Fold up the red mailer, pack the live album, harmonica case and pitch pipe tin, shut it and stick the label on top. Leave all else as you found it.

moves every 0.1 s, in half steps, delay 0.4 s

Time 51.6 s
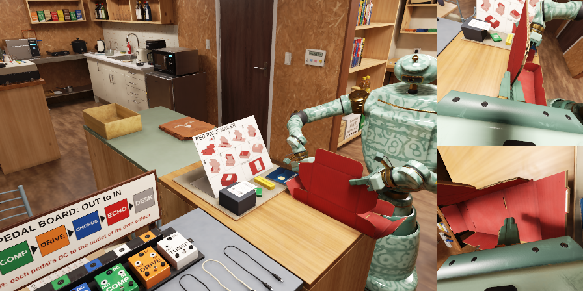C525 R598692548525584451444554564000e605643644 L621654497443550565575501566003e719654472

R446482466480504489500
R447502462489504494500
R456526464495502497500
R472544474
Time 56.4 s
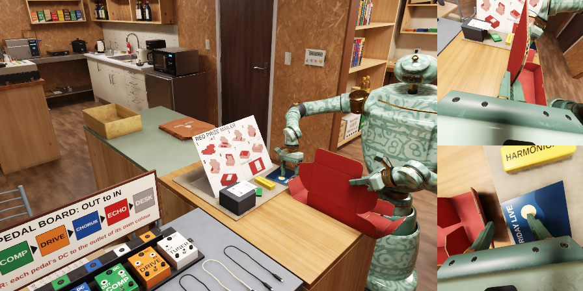C525 R582694574495597478435513575069e606635655 L621654497443550565575501566003e719654472

R526490470470500474500
R522496472470502474500
R520498475470502474500
R522498472470500474500
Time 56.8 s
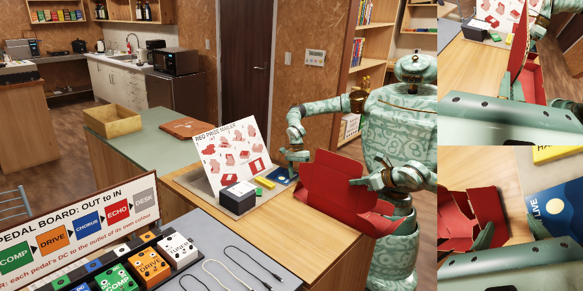C525 R591690564509593464438534571069e606637654 L621654497443550565575501566003e719654472

R526498472470500474500
R528496469472500474500
R526494470474500476500
R517494479481500485500
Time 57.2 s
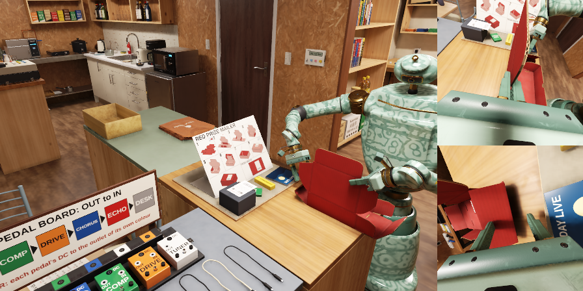C525 R596689559525580445447559561069e608641656 L621654497443550565575501566003e719654472

hold
R502500498
hold
hold
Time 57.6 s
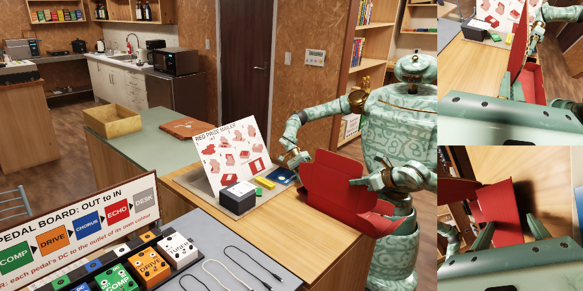C525 R600688553536564432458576549069e610647656 L621654497443550565575501566003e719654472

hold
R509502491502500502476
R516502483505502505500e494492491
R519502479505502507500e492490489
R517500479506502509500
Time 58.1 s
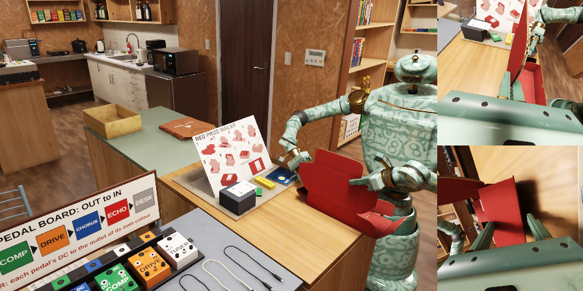C525 R601688553536563431458577548070e610647656 L621654497443550565575501566003e719654472

R517494477508504513500
R516488475511508520500
R516488473514510526500
R512490476515510530500
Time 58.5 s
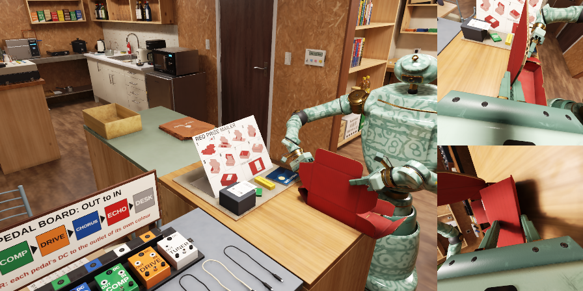C525 R603689551533566432456574551046e609646655 L621654497443550565575501566003e719654472

R509494478517508530500
R507500481519506529500
R504506485519506531500
R502512489519504531500
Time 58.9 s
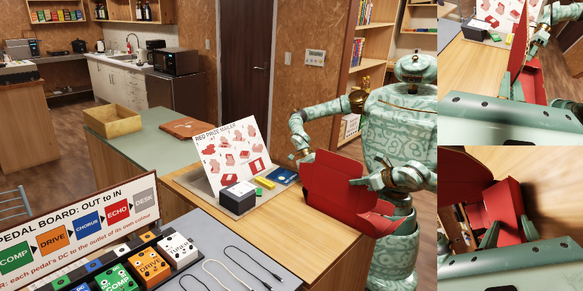C525 R606687545518576438448561560046e606642650 L621654497443550565575501566003e719654472

R499518492519504531500
R497520492519504531500
R497522492517504532500
R497528492517502532500
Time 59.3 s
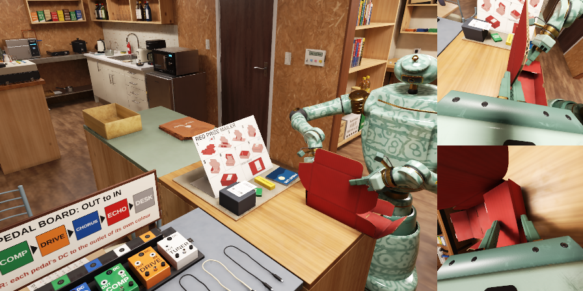C525 R607687542500584446441543568046e604640643 L621654497442550564575501566003e719654472

R495534493515502532500
R493534493511502533500
R493522495505502521500
hold
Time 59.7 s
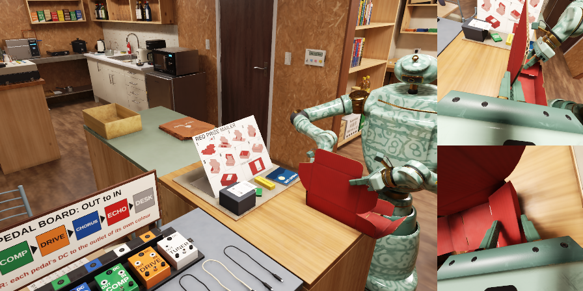C525 R607691540476588459435517574046e604641631 L621654497442550564575501566003e719654472

hold
hold
R495500507500500500460
R490500512500500500460
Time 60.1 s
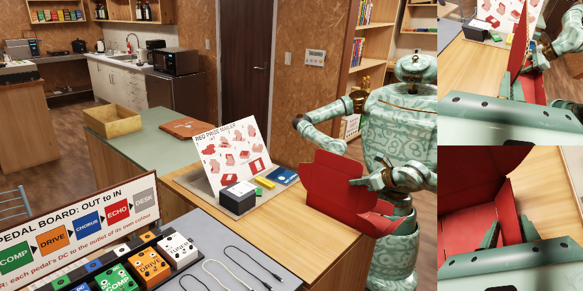C525 R606696539460585465435500576046e605643626 L621654497442550564575501567003e719654472

R488500514500500500460
R488500514
R490500512502500502462
hold
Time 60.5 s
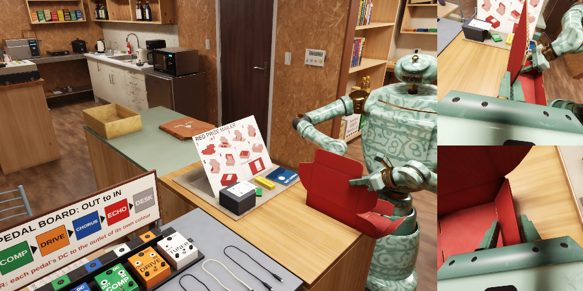C525 R605696540460585465435500576046e605643627 L621654497442550564575501567003e719654472

hold
hold
hold
hold
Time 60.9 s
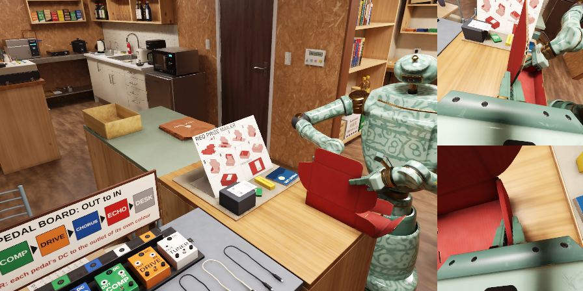C525 R603696542460585465434500575010e604643630 L620654498442549565575500567003e719654472

R500508498498502498508
R498518498
R498526500498502498508
R498532502
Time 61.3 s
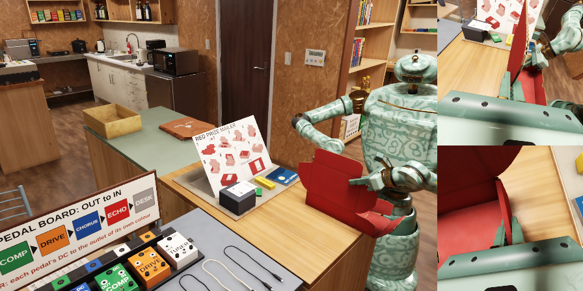C525 R603696542460585466434499575008e604643629 L620654498442549565575500567003e719654472

R497538505502500498508
R497536505
R497530505
hold
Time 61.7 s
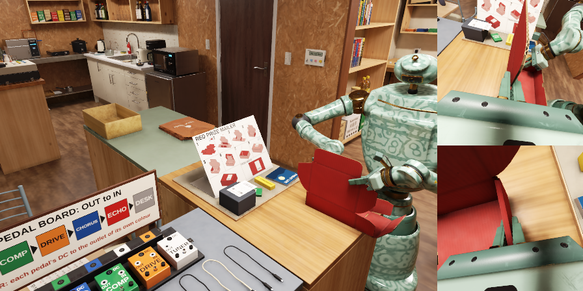C525 R603699542459584464434500575010e605645630 L620654498442550564574501567003e719654472

hold
hold
R494516503498500502490 L515506481502502498522
R494512503 L529502465
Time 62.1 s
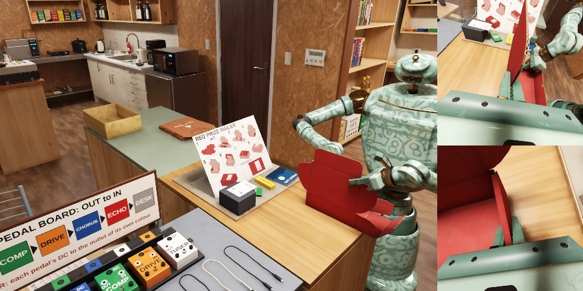C525 R603701542461586466434500575010e605645630 L620654498442550564574501567003e719654472

R494510503 L551494439
L563492427502500500500
L568498420503496495500
L564504421509490491500
L548516434519478481500
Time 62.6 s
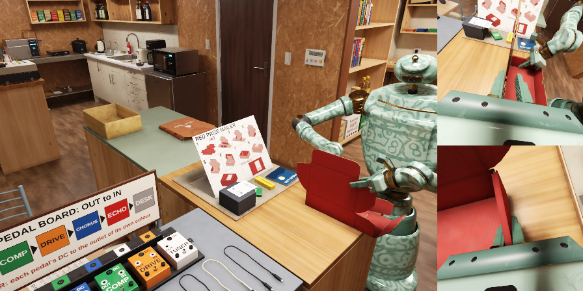C525 R603701542461586466434500575009e605645630 L624654493442550565575500567025e724653469

L532530448526468472500
L520538460531460465500
L513542466535456462500
L509542470536454462500
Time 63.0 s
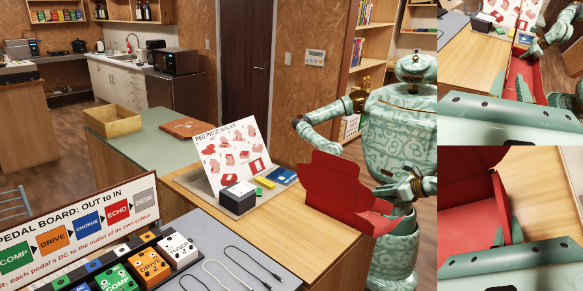C525 R603701542461586466434500575009e605645630 L638654477441550564571494571025e736651465

L504542475536454462500
L496540485536454460500
L487540496536454460500
L482538503536454462500
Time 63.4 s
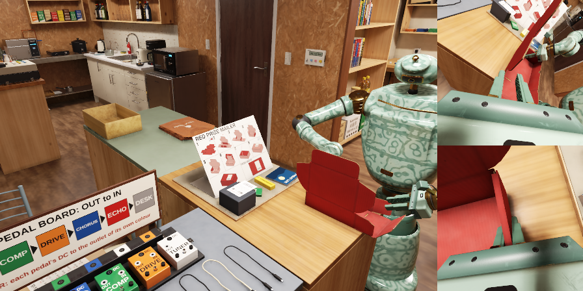C525 R603701543461586466434500575009e605645630 L642662468436551558542461582025e743651464

L481536507536454462500
L479536509536454460500
L481534507533458462500
L486522504521472477500
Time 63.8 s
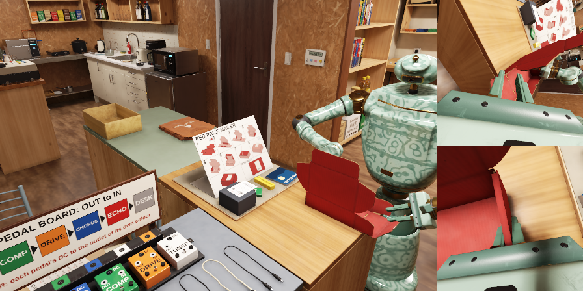C525 R603701543461586466434500576009e605645630 L641671466434555550500433574025e745651463

hold
hold
hold
L488514514500500500475
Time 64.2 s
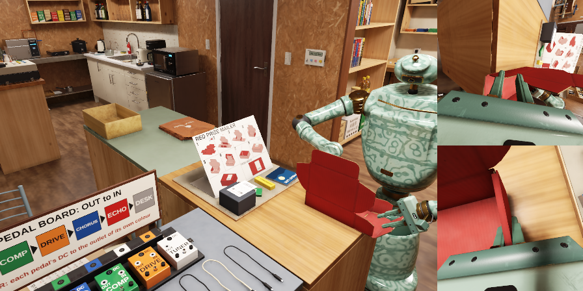C525 R603701543461586466434500576009e605645630 L637677467434561545464423552025e743650463

L478528528
L473536533
L476536530
L486540528498498498500
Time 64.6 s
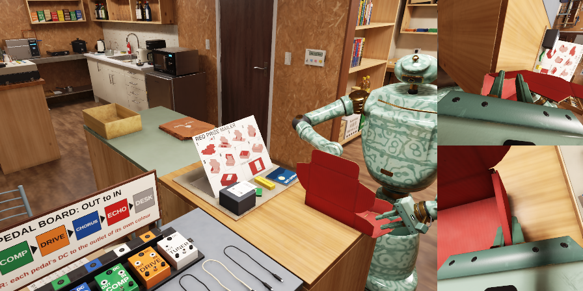C525 R603701543461586466434500575009e605645630 L637678467435562544459422548025e743650463

L500540524491496497500
L519530527485494494500
L533518529476492490500
L533510529472492488500
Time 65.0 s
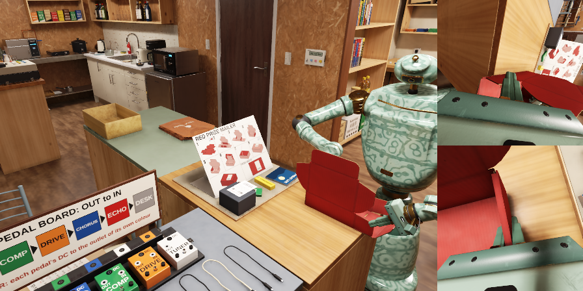C525 R603701543461586467434500576009e605645630 L632686474435562544458423548000e739654466

L525504528470492489500
L517502528470492487500
L512500526468492487500
L507502533469494485500
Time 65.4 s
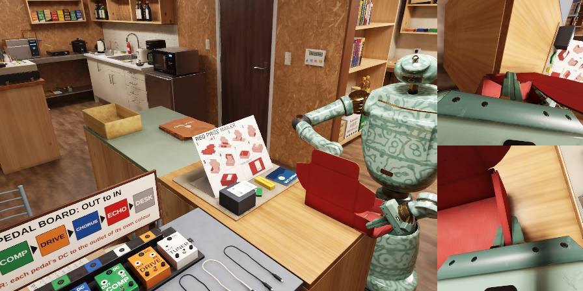C525 R603701542461586467434499575009e605645630 L635691479436569534453430553000e743654465

L501502542469496485500
L488504554473496484500
L475506561475498484500
L459504559477500485500
